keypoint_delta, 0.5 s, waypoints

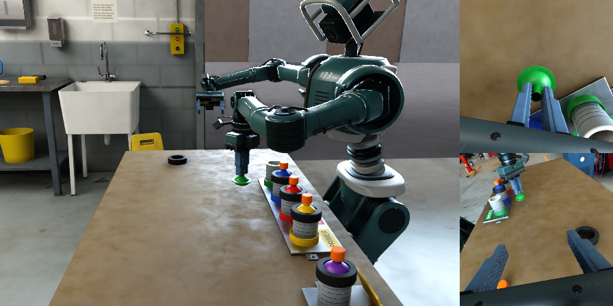R -72 324 1637, 8 33 -94, -100 -1 -9, 82. L 41 418 1196, 0 100 0, 64 0 76, 15. Base. Camera 490, 0 29 96, 100 -1 0

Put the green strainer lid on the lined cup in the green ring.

R501500500499500500499500500 L569431534498500498504501505 B501500500
